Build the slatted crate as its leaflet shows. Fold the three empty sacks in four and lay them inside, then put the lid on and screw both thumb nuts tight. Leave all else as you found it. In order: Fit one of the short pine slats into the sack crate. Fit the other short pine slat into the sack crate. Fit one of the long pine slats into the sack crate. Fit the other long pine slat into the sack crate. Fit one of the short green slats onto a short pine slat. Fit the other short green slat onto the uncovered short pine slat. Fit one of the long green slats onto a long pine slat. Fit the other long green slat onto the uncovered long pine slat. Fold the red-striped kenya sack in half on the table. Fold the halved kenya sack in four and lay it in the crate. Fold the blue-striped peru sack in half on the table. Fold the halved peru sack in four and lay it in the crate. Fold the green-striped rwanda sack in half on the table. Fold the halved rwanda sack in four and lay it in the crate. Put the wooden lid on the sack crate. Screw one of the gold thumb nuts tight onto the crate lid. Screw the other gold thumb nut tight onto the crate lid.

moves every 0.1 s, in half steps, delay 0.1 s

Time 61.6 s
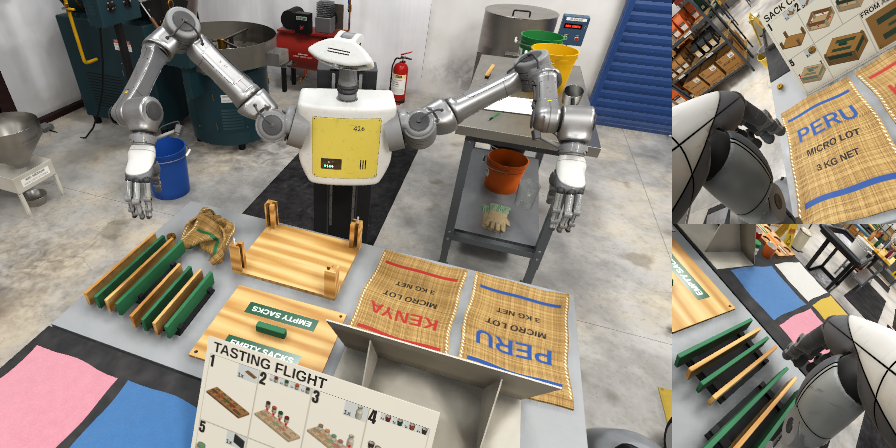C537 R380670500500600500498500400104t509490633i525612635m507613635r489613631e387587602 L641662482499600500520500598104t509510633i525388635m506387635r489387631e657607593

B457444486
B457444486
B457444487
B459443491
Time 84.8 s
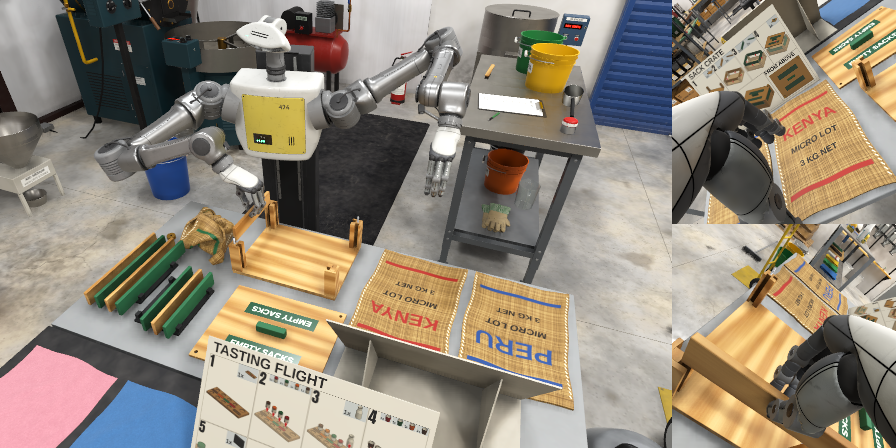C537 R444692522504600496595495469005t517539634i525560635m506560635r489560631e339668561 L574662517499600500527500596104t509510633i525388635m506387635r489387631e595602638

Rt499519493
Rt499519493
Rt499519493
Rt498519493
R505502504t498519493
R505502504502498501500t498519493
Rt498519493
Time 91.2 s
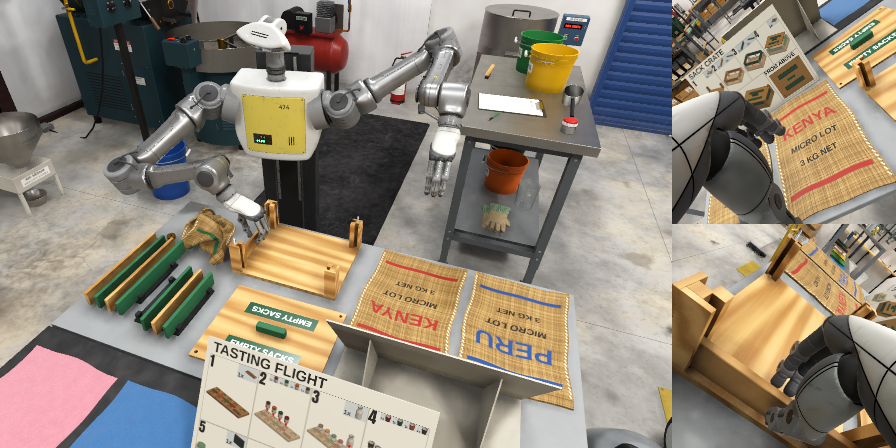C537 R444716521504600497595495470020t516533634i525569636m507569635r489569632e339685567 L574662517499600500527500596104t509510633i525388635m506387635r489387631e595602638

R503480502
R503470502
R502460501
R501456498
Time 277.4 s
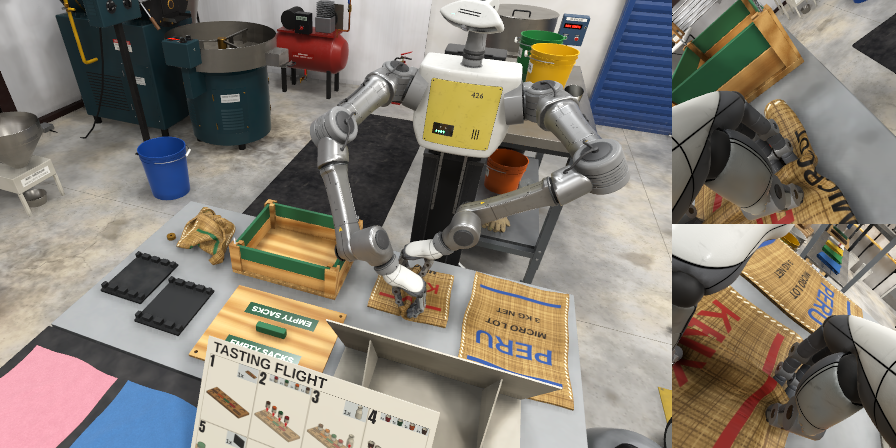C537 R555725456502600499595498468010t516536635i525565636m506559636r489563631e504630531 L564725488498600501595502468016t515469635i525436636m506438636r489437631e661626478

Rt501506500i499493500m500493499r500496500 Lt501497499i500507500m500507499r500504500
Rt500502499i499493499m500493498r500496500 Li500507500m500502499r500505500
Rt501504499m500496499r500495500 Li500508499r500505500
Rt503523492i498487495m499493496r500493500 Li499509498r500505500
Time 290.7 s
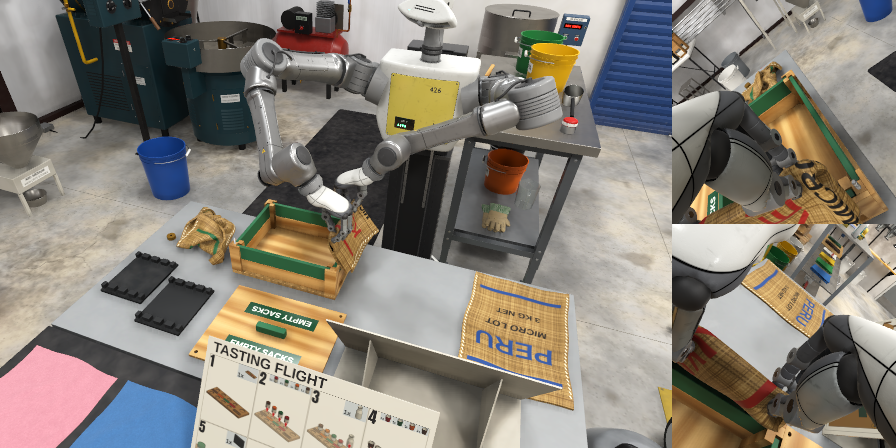C537 R505683482502600499595498468000t517542634i525558636m505557637r489551631e455596561 L515683513500600500595500468004t516464635i526445636m506443637r489447632e618594494

R456520521t507546472 L457520523498500496500t507451473
R456520521500500497500t507546472 L457522523496500495500t507451473
R458520521t507546472 L457520523496500495500t507451473
R461522521498500499500t507546472 L460522522498500496500t507451473e443516514
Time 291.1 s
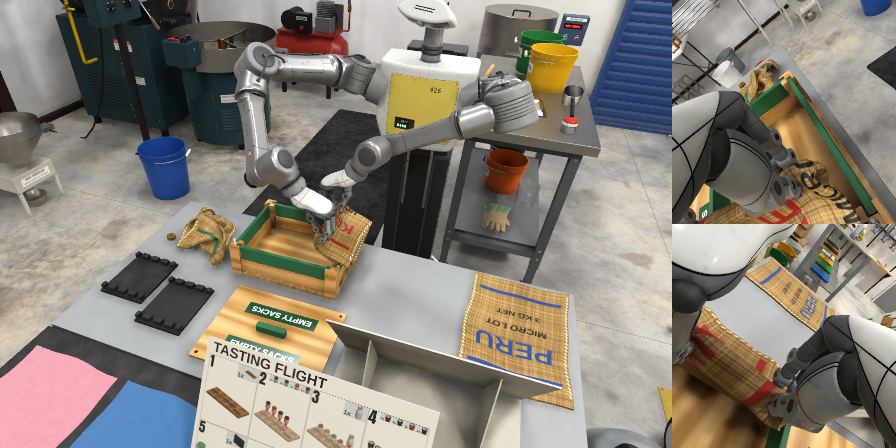C537 R496688486504600499595496468000t517542634i525558636m505557637r489551631e450600566 L505688518503600499595497468004t516464635i526446636m506444637r489447632e607598495

R461526521500500497500t507546472 L463526519498500496500t507451473e445518516
R464532517498498496500t507546472 L465532516498500496500t507451473e448524515
R466536514498500496500t507546472 L468536516496500495500t507451473
R469536514499500494500t507546472 L471538515496500495500t507450473
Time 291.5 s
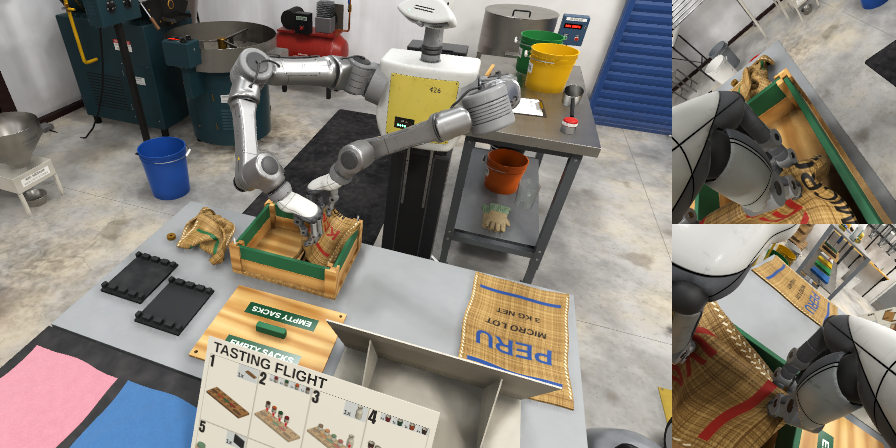C537 R487694490507600497595493468000t517542634i525558636m505557637r489551631e445605571 L496694521507600498595493468004t516464635i526446636m506444637r489447632e595601499

R469536514499500494500t507546472 L471538515498500496500t507450473
R469540514498500496500t507546472 L471538515498500496500t507450473
R471540515498500496500t507546472 L469538517496500495500t507450473
R468538516498500496500t507546473 L468538516496500495500t507450472
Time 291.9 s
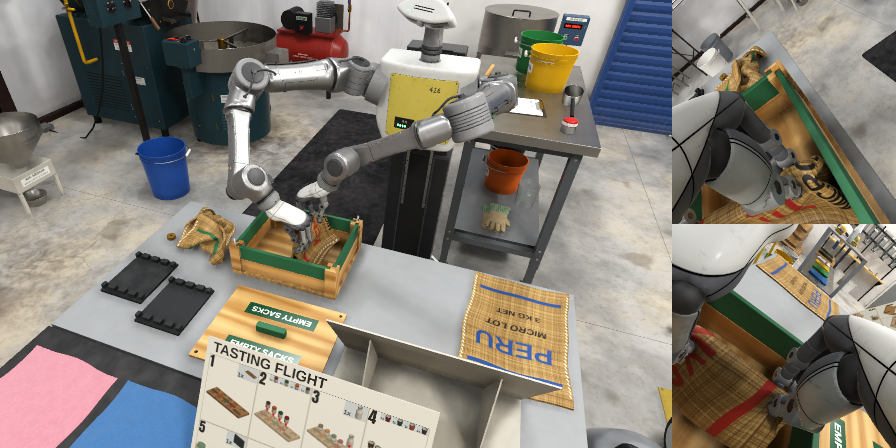C537 R480703493510599497594489468000t517542634i525558636m505557637r489551631e442613574 L489703524511599497594489468004t516464635i526446636m506444637r489447632e585607502

R468536516498500496500t507546473 L468536516498500496500t507450472
R466534514498500496500t507546473m500481489 L468534516498500496500t507450472
R466532514498500496500t507546473 L466532514498500496500t507450472e454536530
R462530513498500496500t507546473 L463530515t507450472
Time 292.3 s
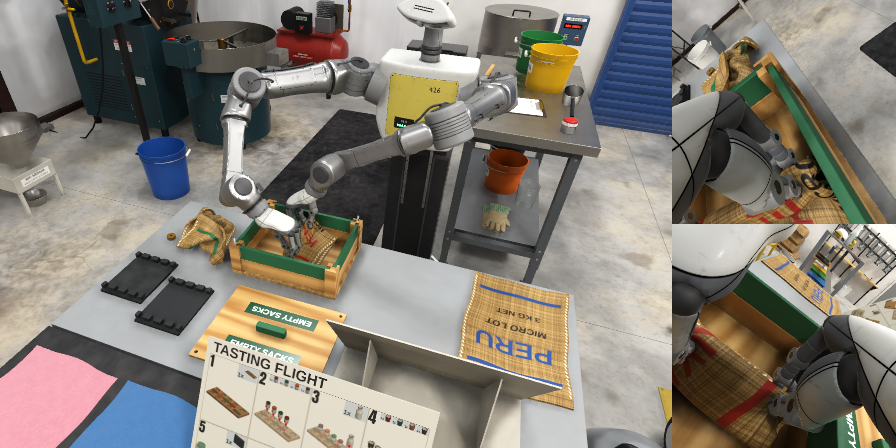C537 R473711496514599495594485468000t517542634i525559636m506557637r489551631e439620576 L482711527515599495594485468004t516464635i526446636m506444637r489447632e576615507

R461528515t507546473 L463528515497500498500t507450472
R462524516498500499500t507546473 L463524515t507450472
R465518513t507546473 L463518515t507450472e467548530
R471510511t507545473 L472510514t507450472e478544521
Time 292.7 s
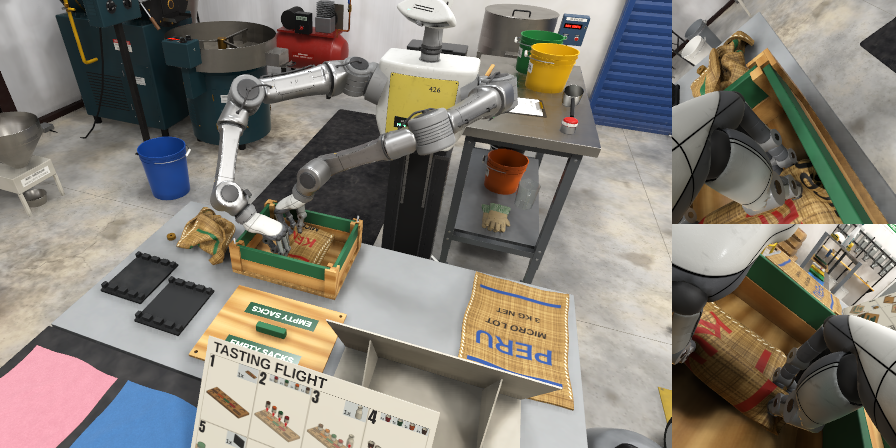C537 R464717499516599494593483468000t517543634i525559636m506557638r489551631e438626579 L473717530517598494593482469004t516464635i526446636m506444637r489447632e568622513

R483504509t507545473e503508492 L483504509t507450472e485538513
R494500505t507546473 Lt507450472e492524507
Rt507546473 L502498501t507450472
Rt507546473 Lt507450472
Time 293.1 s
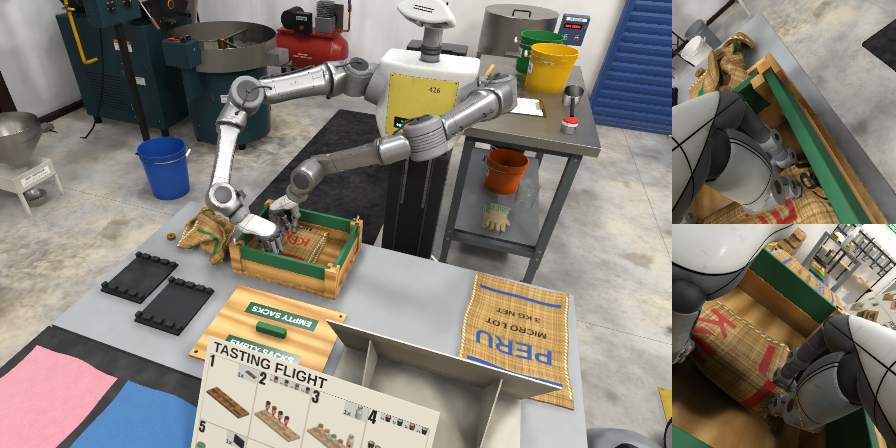C537 R461718500516599494593483468000t517543634i525559636m506557638r489551631e437627579 L470718531517598494593482469004t516464635i526446636m506444637r489447632e565628516

Rt507545473 Lt507450472
Rt507545473 Lt507450472
Rt507546473 L503498502t507450472
Rt507546473 Lt507450472
R504496501t507546473 L504496501t507450472
Rt507545473 Lt507450472
Rt507545473 Lt507450472
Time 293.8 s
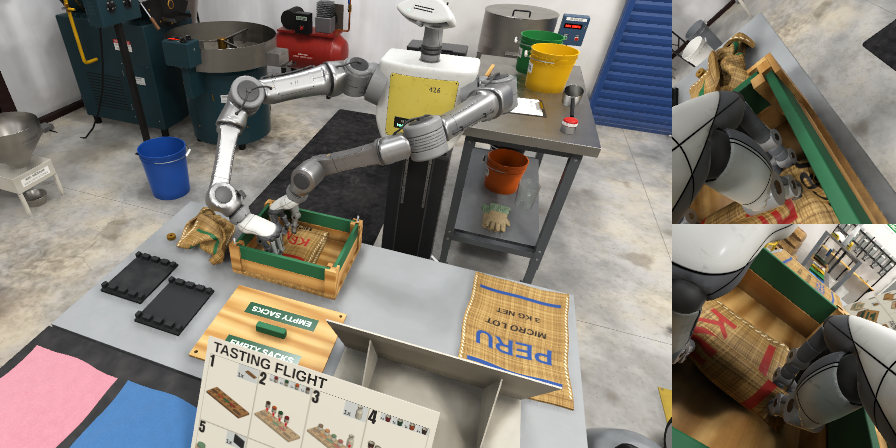C537 R461718500516599494593483468000t517543634i525559636m506557638r489551631e437627579 L470718531516598494593483469004t516464635i526446636m506444637r489447632e565628516

Rt507546473 Lt507450472
Rt507546473 Lt507450472
Rt505540478i495476488m500485491r500503501 Lt506455477i493524488m500515492r500498500
Rt501516492i498495496m501502496r500510501 Lt502478491i498501499m501498497r500487501e503520500
Rt497486500i500518500m499519498r500527501 Lt498507498i501480500m502480498r500476500
Rt496474501i500525500m498522499r500529500 Lt497518500i501474501m502476500r500474499
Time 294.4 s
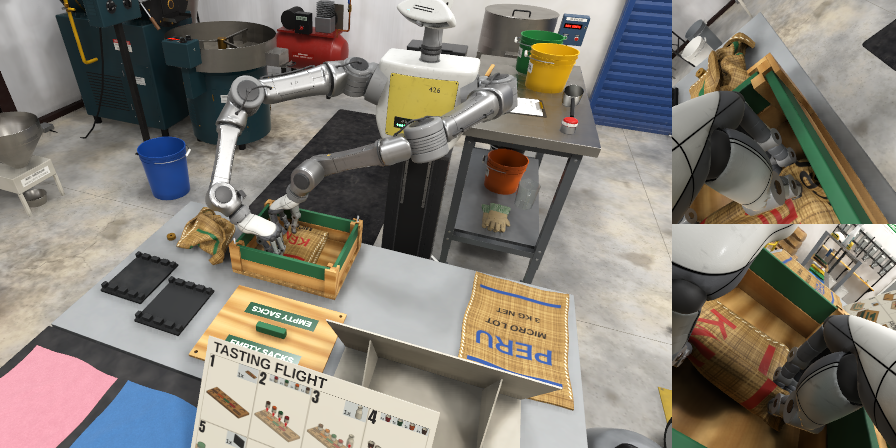C537 R461718500516599494593483468000t517543634i525559636m509560637r489555632e437627579 L470718531516598494593483468004t516464635i525444636m505442637r488443632e566629516

Rt495470500i499524499m498523499r500521499 Lt496524500i499476498m501481498
Rt497483499i500512499m499512499 Li498485498m500488499r500490499
Rt499496499i500502499m500504499 Lt499505500i499495499m500495500
Ri500499500m500499500 Lm500499500
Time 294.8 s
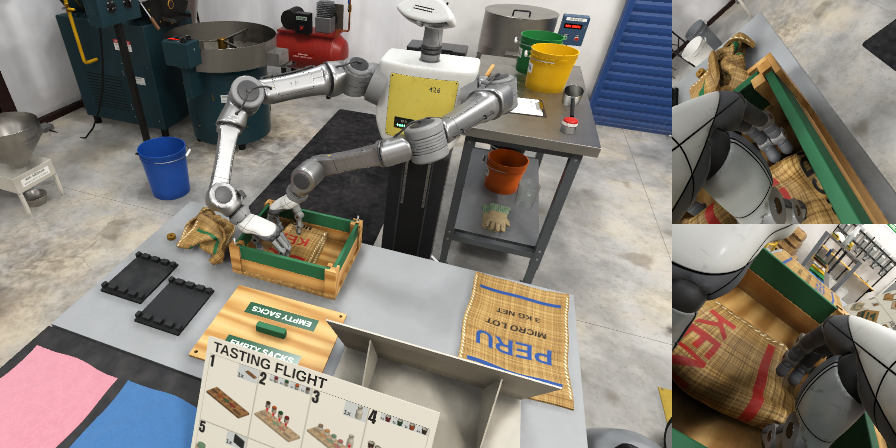C537 R461718500516599494593483468052t513516634i524585635m506585635r488583631e437627579 L470718531516598494593483468050t513483634i525417635m507418635r488418631e566630515

Rt500502501 Lt500498500i500501500
Li500501500m500501500
L503496502t500499500
R502496501 Le499516502
L503496502
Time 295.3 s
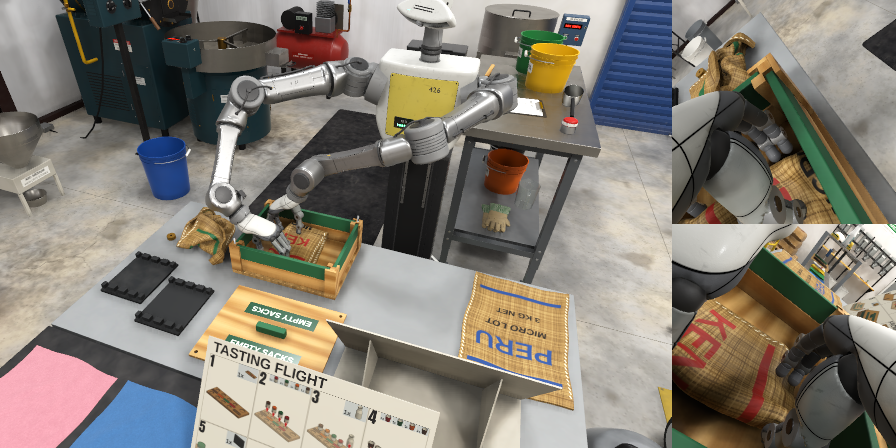C537 R461718500516599494593483468050t513518634i525584635m506584635r488584631e437627579 L470718531516598494593483468050t513482634i525416635m507416635r488415631e566630515

R503494502 Le503524500
L502496501
R500496503 L503496502e502524501
R500496503 L502494501e502524501
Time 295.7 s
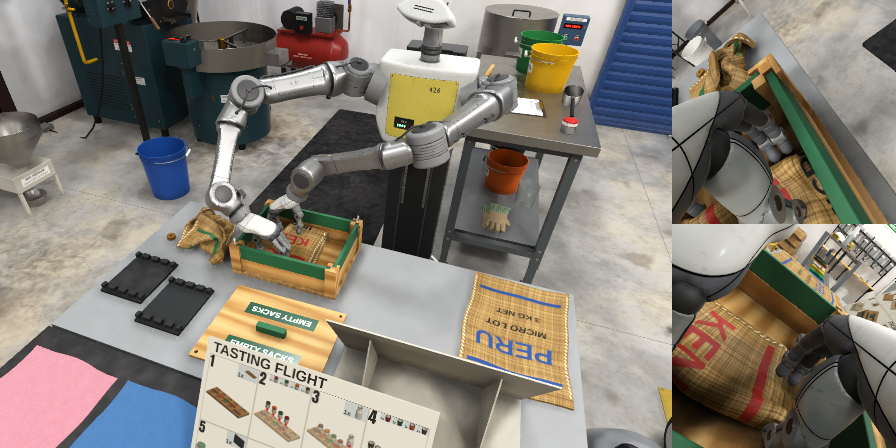C537 R461718500516599494593483468050t513518634i525584635m506584635r488584631e437627579 L470718531516598494593483469050t513482634i525416635m507417635r488415631e567633515

R502496501 Le498514503
R502496501 L502496501
R502494501
hold
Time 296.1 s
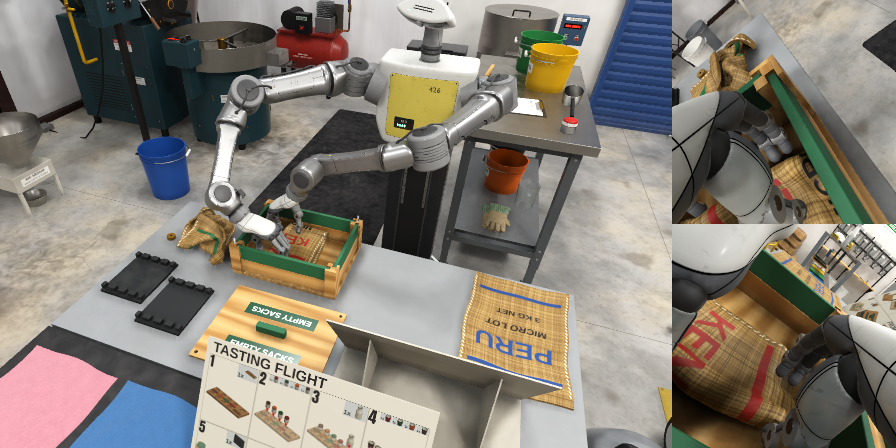C537 R460717500516599494593483468050t513518634i525584635m506584635r488584631e437626579 L469717531516598494593483469050t513482634i525416635m507417635r488415631e567635514

L503496502
hold
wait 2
R503492502 L503492502
R503486502 L504482501
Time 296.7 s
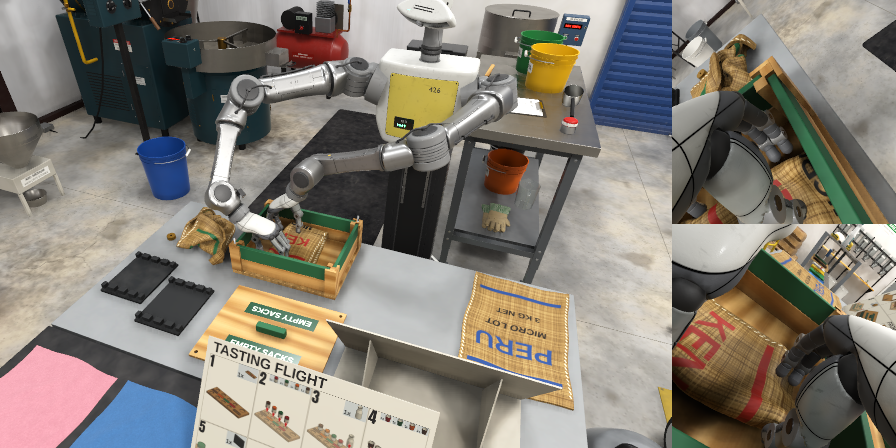C537 R460717500516599494593483468050t513518634i525584635m506584635r488584631e437626579 L469717531516598494593483468050t513482634i525416635m507417635r488415631e567634514

R503476502502500501500 L504470501500500503500
R504466501502500504500 L504460501502500504500
R504458501 L506452502502500504500
R504454501502500504500 L506448502502500504500
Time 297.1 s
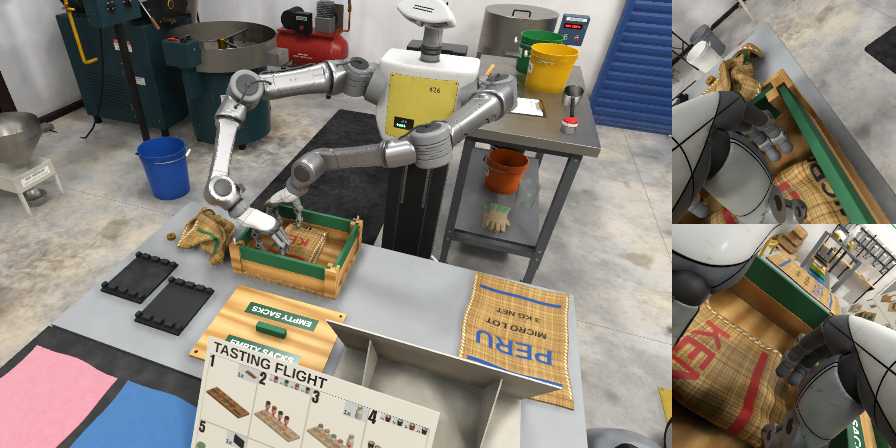C537 R460712500514599495594485468050t513518634i525584635m506584635r488584631e437623580 L469711531515599495594485468050t513482634i525416635m507417635r488415631e569632513

R503454502502500504500 L504448501501500506500
R504452501502500504500 L504448501501500506500
R504454501502500504500 L506448502502500504500e512472491
R504454501502500504500 L510450500502498504500
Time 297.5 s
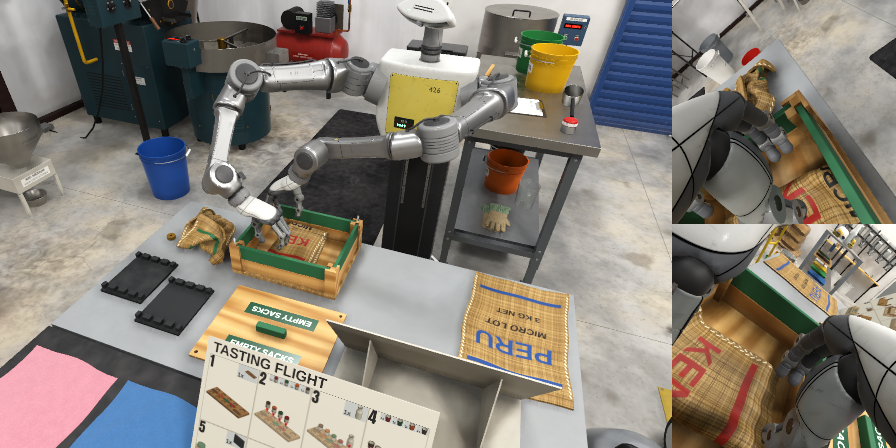C537 R461704500512599496594487468050t513518634i525584635m506584635r488584631e437616582 L470701531511599495594488468050t513482634i525416635m507417635r488415631e572626510

R507454501502500504500 L523452493502494504500
R511456499502504504500 L542460482502490504500
R522462494502510504500 L566468470502484504500
R533468493502514504500 L585474462501478506500
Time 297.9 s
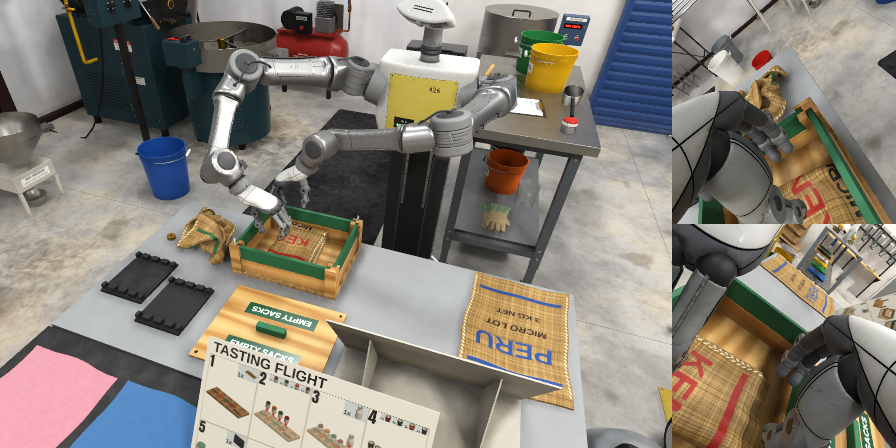C537 R462694499509600497594491466050t513518634i524584635m506584635r488584631e437609583 L475691528508600497596492473050t513482634i525416635m507416635r488415631e578619505

R544472489502520504500 L595478459502474504500e595480452
R552478485502526504500 L599482460500474503500e595484459
R556480483502530504500 L597482459500474503500e595492465
R558480484502530504500 L597482459500474503500e599496470
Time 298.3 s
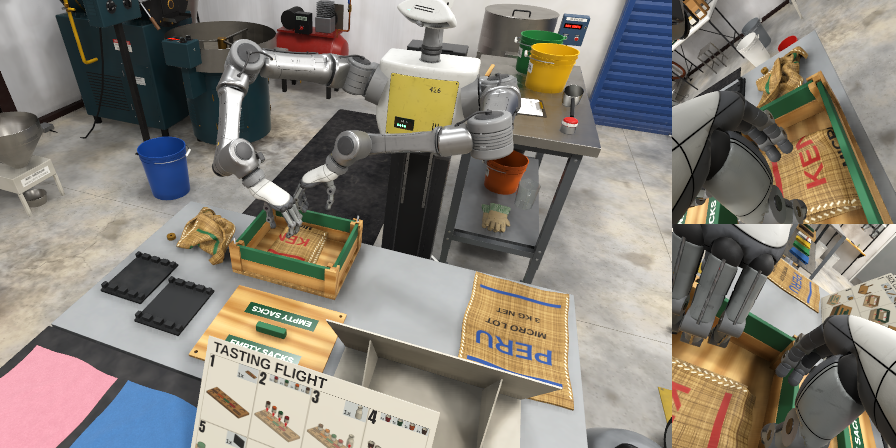C537 R471689496505600498587494451050t513518634i524584635m506584635r488584631e438603584 L495687520504600498600495491050t513482634i525416635m507417635r488415631e598615495

R558480484500530503500 L596480458502474501500
R558482484500528503500 L599482458502474501500
R556480483500528503500 L597480456500472503500
R559480483502528504500 L597482456500472503500
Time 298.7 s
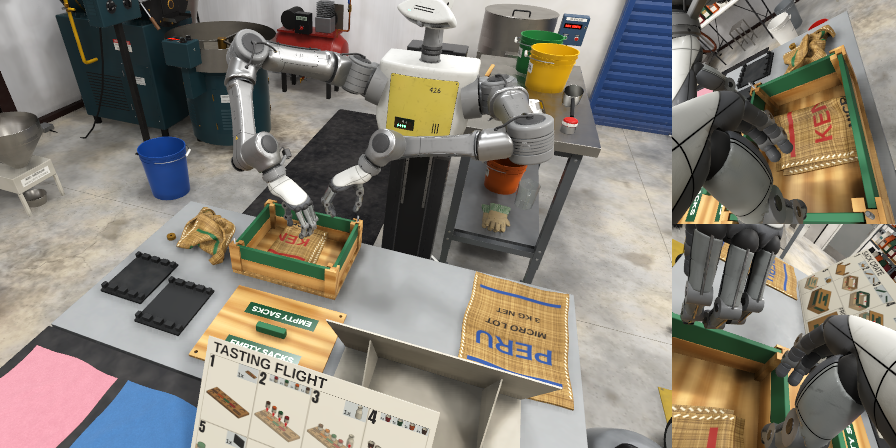C537 R482685492502600498574497433050t513518634i524584635m506584635r488584631e441596582 L515683510502600500599498511050t513482634i525416635m507417635r488415631e621614489

R562484482503530502500 L596486455499474502500
R563488481502530501500 L594492454500474500500e592496505
R567498479500530503500 L592502450500474500500e588500510
R573506478500528503500 L590510446500474500500e589506513
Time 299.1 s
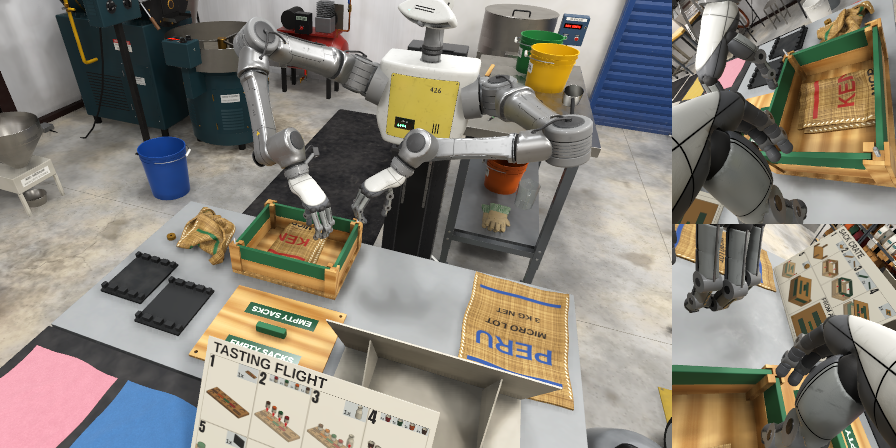C537 R495683488501600500558499419050t513518634i524584635m506584635r488584631e449586575 L534680500500600500595500531050t513482634i525416635m507417635r488415631e642615489

R580512476499528502500 L590518443500474500500e583512516
R581514474497530500500 L587518443500474500500
R581516474497530500500 L585520442498474499500
R582516475500530500500 L585518442498474499500
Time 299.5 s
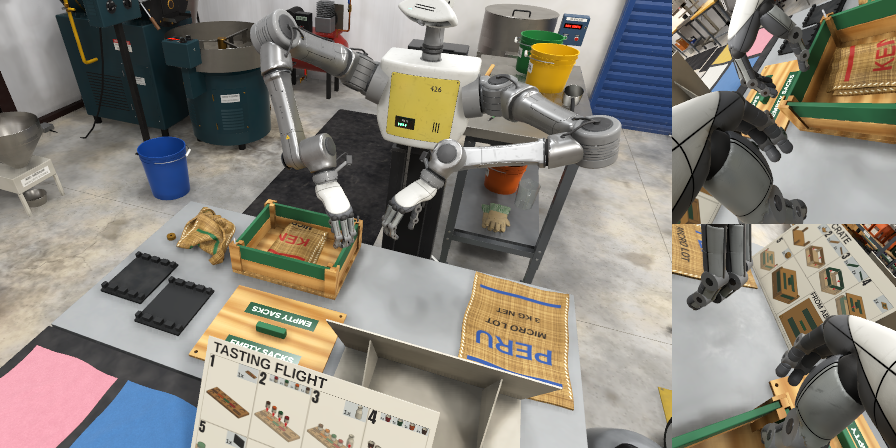C537 R511686482500600500539500408050t513518634i524584635m506584635r488584631e464577562 L553684488499600500588501548050t513482634i525416635m507417635r488415631e661617492

R582516475500528500500 L586518445500474500500
R582516475497528500500e598498445 L586518445500474500500e561504529
R581516474497530500500e594508451 L585520442498472499500e556500528
R580516476499530502500e590514456 L582518442498472499500
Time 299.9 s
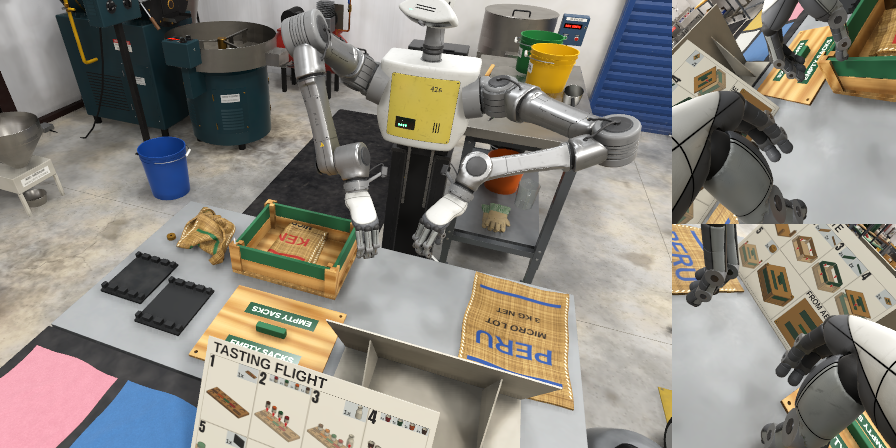C537 R526689477500600499521499402050t513518634i524584635m506584635r488584631e485574550 L569688477499600500578501562050t513482634i525416635m507417635r488415631e676619498

R580516476499530502500e589518457 L581516444498474499500
R581516474497530500500e583524461 L583518445500474500500
R581516474497528500500e579532463 L584518444500474500500
R581516474498528499500e574540466 L584518444498474499500
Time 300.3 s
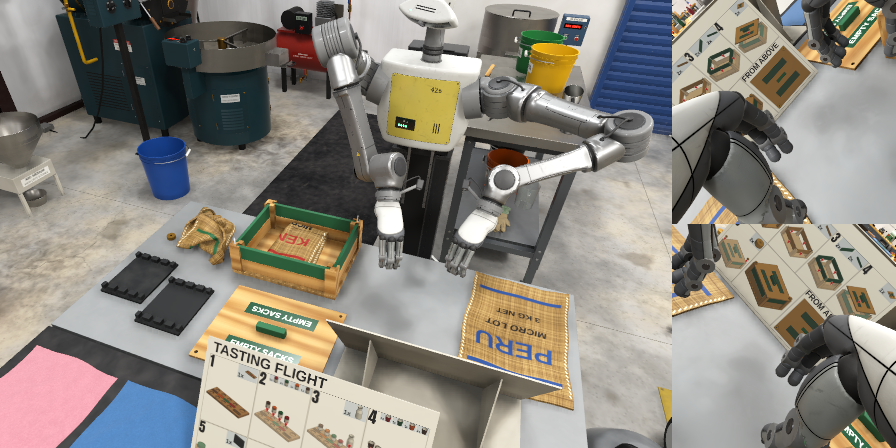C537 R545694470499600499496499400050t513518634i524584635m506584635r488584631e504576541 L589693463499600500563501578050t513482634i525416635m507417635r488415631e688619505

R581516474498530499500e567548469 L584518444498474499500
R580516476497530500500e559556470 L583518445497472500500
R573516478497526500500e546564470 L579516447497474500500
R566512480498522499500e534566473 L572514452498478499500
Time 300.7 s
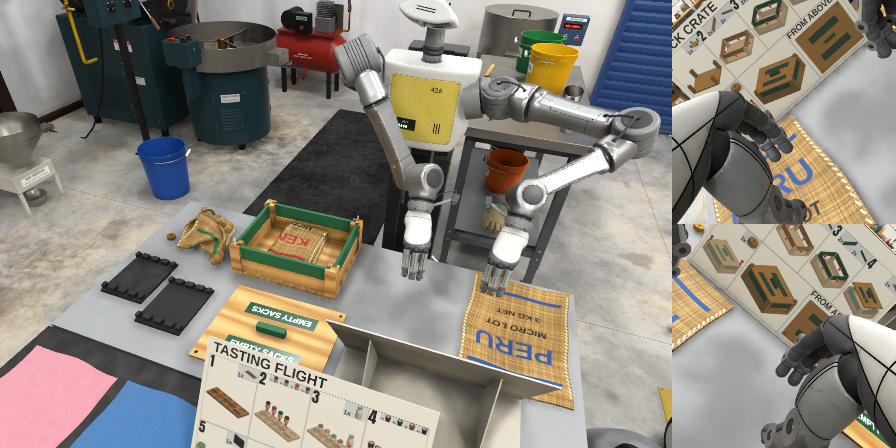C537 R562697464499600499475498403050t513518634i524584635m506584635r488584631e518585535 L607697450499600499546502589050t513482634i525416635m507417635r488415631e695619511

R547510486498518499500e523558480 L553510465500484500500
R529504492500512500500e517540488 L532504479500488500500
R511500499e508522493 L513500493498494499500
L503498500
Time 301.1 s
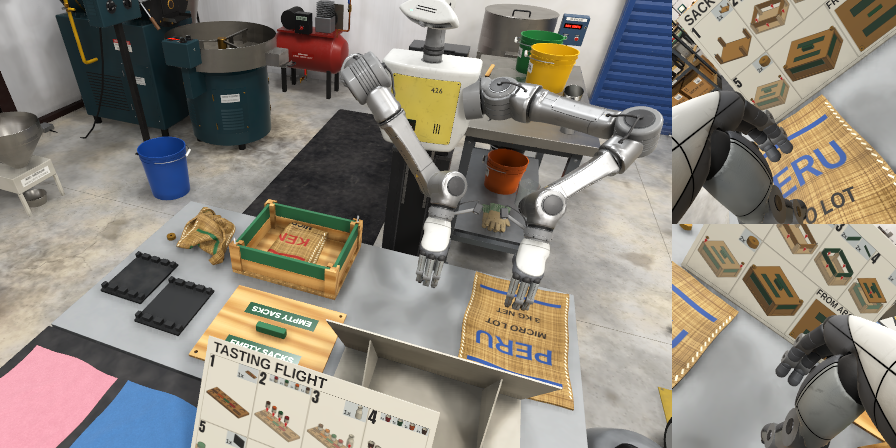C537 R571699461499600499464499407050t513518634i524584635m506584635r488584631e523595531 L617699443499600499536501593050t513482634i525416635m507417635r488415631e698619513

hold
hold
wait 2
R498498503 L496498505
R495498504 L495498504
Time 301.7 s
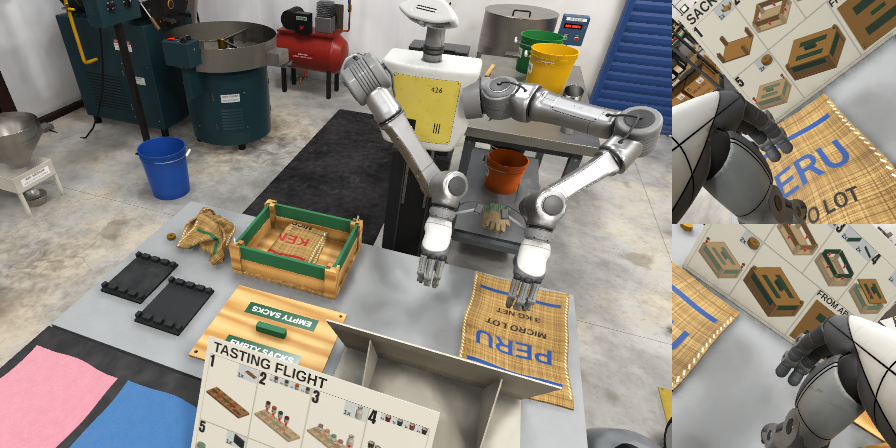C537 R571699461499600499464499407050t513518634i524584635m506584635r488584631e523595531 L617699443499600498536502593050t513482634i525416635m507417635r488415631e698619513

hold
hold
hold
B500503500
B500512500
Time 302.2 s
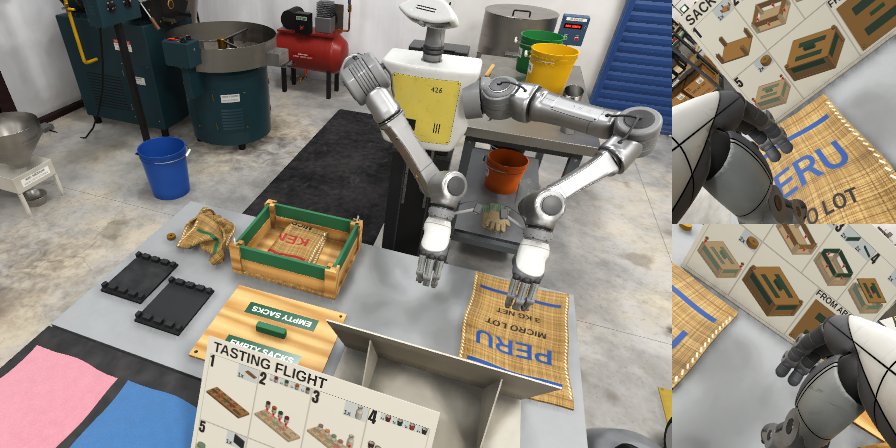C537 R570699461499600499464499407050t513518634i524584635m506584635r488584631e523595531 L617699443499600498536502593050t513482634i525416635m507417635r488415631e698620513

L500498503 B500525500
B499538500
R508500499499500502500 B499547500
B499551499
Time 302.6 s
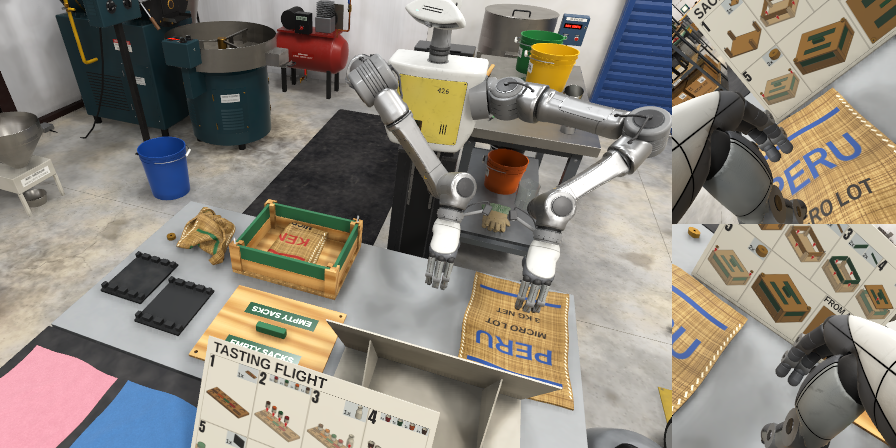C537 R578699458500600499464499407050t513518634i524584635m506584635r488584631e532595528 L625699440500600498536502593050t513482634i525416635m507417635r488415631e707620510

B499549499
B499542500
B500531500
B500517500
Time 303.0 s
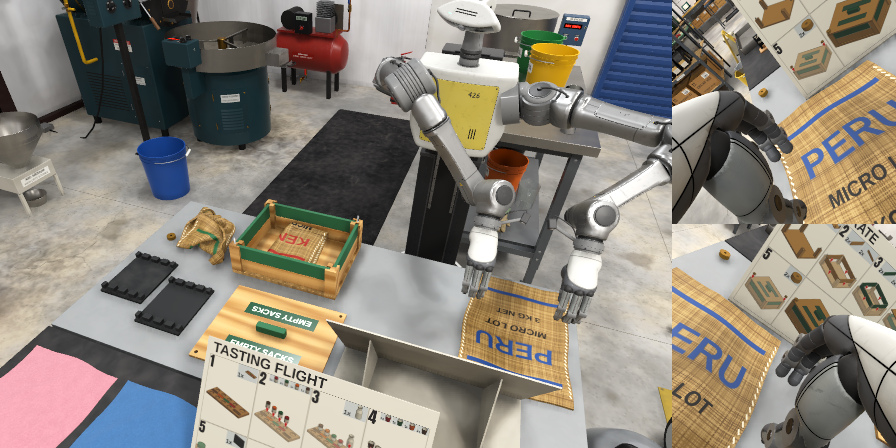C537 R599700451499600498464498407050t513518634i524584635m506584635r488584631e551595522 L645700433499600498536502593050t513482634i525416635m507417635r488415631e726620504

hold
hold
hold
hold
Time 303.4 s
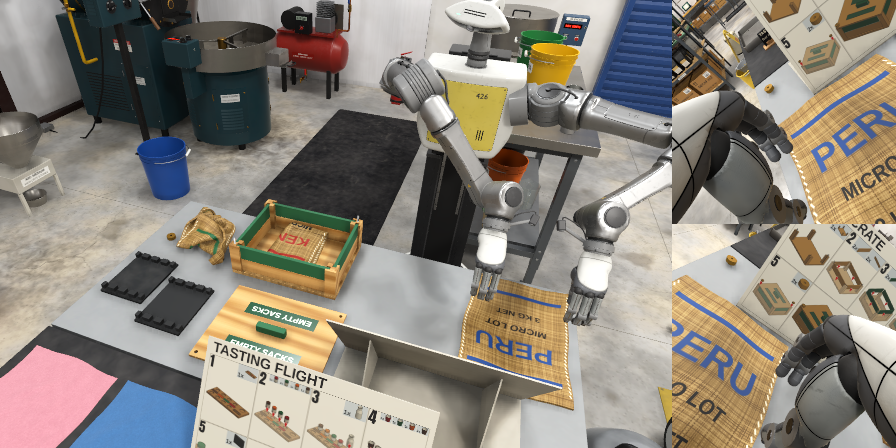C537 R602700450499600498464498407050t513518634i524584635m506584635r488584631e554595520 L649699432499600498536502593050t513482634i525416635m507417635r488415631e730620502

hold
hold
R498498503
hold
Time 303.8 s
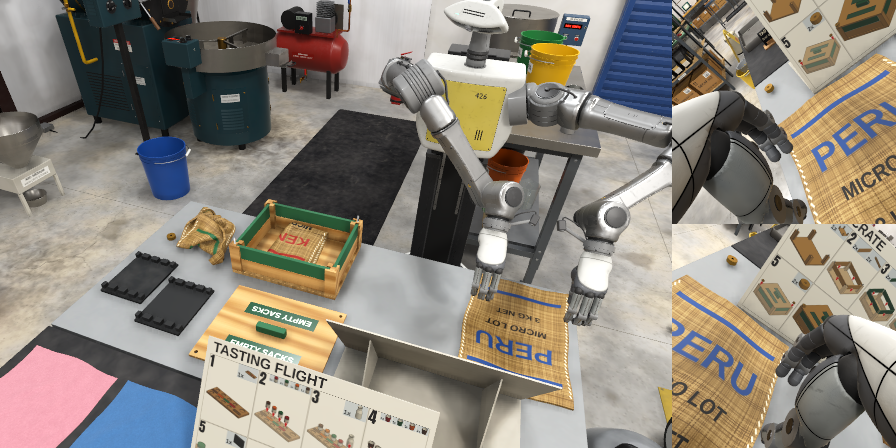C537 R603700450499600498464498407050t513518634i524584635m506584635r488584631e555595520 L649700432499600498536502593050t513482634i525416635m507417635r488415631e730620502

hold
hold
R499504502 L499504502
R499512502e491528493 L498512499
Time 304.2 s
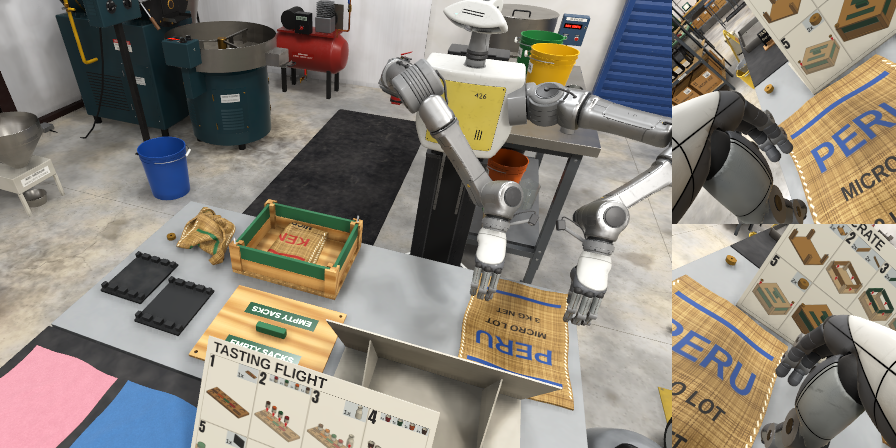C537 R602700450499600498464498407050t513518634i524584635m506584635r488584631e555595520 L648699432499600498536502593050t513482634i525416635m507417635r488415631e730620502

R497526498e483546489 L497526498
R494536495e488558486 L495536496
R494544495e486560489 L494544495
R495546496e486568489 L494546495
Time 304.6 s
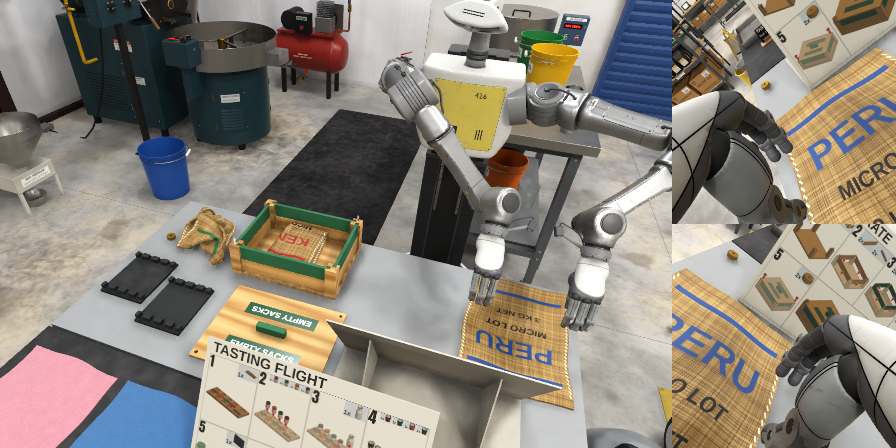C537 R602705449499600498464498407050t513518634i524584635m506584635r488584631e552603518 L648705431499600498536502593050t513482634i525416635m507417635r488415631e729623501

R495546496 L496544495
R497544498498502499500 L496542495
R497536498 L497536498
R497530500 L497530500
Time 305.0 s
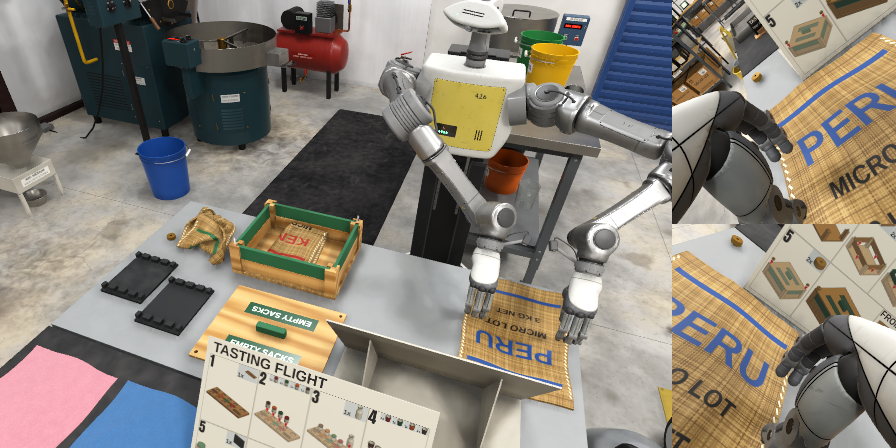C537 R601715448499600498463498407050t513518634i524584635m506584635r488584631e550614517 L647715430499600499536502593050t513482634i525416635m507417635r488415631e726630499

R499522502 L499524502
R498520503 L499520502
R498518503 L498518503500502500500
R498520503e498532499 L499518504
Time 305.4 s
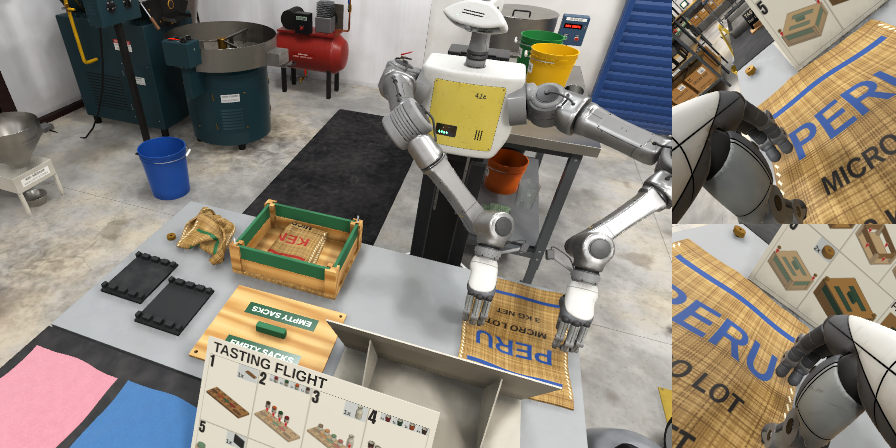C537 R601721448499600498463498407050t513518634i524584635m506584635r488584631e550619516 L647721429499600498536502593050t513482634i525416635m507417635r488415631e725634498

R499518502e494536501 L500518503e494512498
R499516502e493536499 L499516502e494514498
R499512504 L498512503e494512495
R499508504 L498508503
